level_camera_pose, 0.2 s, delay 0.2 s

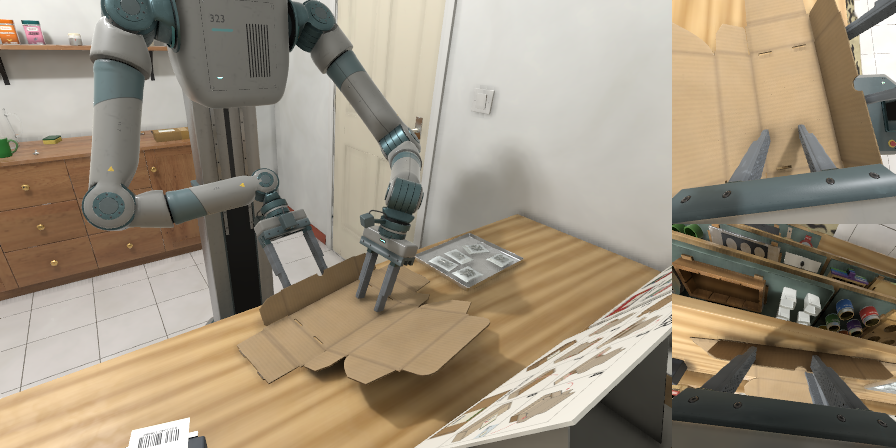R -61 519 741, 45 71 -54, 77 0 64, 99. L 94 549 700, -24 95 -20, -64 0 77, 52. Base. Camera 567, 1 45 89, 100 -2 0
R485630435545571446577500564099 L523637425476595480436500577052 B500500500

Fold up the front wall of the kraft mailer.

R492630426545571445577500563099 L523639426476595480436500577052
